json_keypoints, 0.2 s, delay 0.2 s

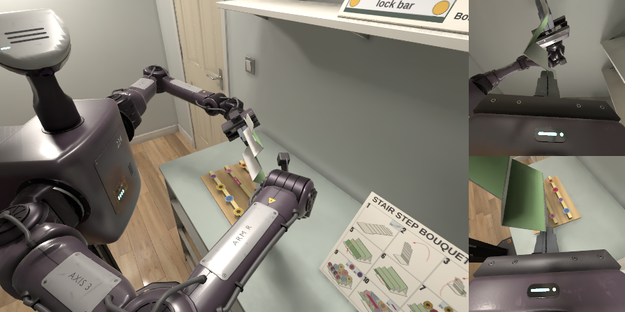R 507 31 272, -15 75 -65, 98 17 -2, 0. L 455 131 389, 17 -98 1, 89 16 44, 1. Base. Camera 416 -489 787, 0 81 -59, 100 -3 -4
{"right": {"points": [524.9, -58.3, 350.0, 497.4, 29.6, 272.4, 517.5, 33.1, 271.9]}, "left": {"points": [434.3, 249.0, 387.0, 464.3, 132.5, 393.2, 446.1, 129.1, 384.2]}, "base": [0.0, 0.0, 0.000]}

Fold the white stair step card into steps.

{"right": {"points": [522.3, -59.9, 368.6, 494.3, 28.6, 291.8, 514.2, 32.1, 291.3]}, "left": {"points": [413.2, 246.1, 374.7, 439.7, 128.9, 383.7, 428.9, 126.9, 367.0]}}
